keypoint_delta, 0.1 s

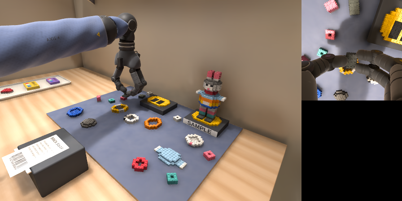R -90 287 671, -1 100 -1, 85 1 -52, 15, tips 0 -20 159, 15 18 160, -15 18 160. Base. Camera 356, 1 43 90, 100 -2 0

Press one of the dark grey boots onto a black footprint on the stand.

R556503503516500494488500507t500507496i500495498m500495498 B500500500
